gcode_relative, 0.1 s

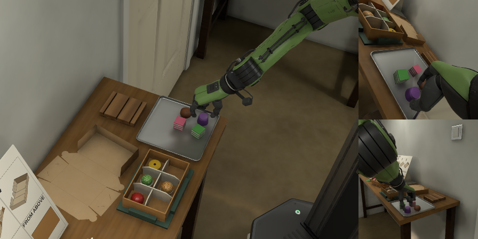R 321 -408 839, -6 -10 -99, 86 -51 0, 27, tips 15 18 124, 15 76 126, 7 44 74, -10 40 66. Base. Camera 1089 436 2074, -42 -52 -75, -83 54 8

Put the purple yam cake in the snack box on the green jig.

G91 G1 X0.2 Y-0.2 Z-0.4 A-0.1 B0.0 C0.2 S26.6
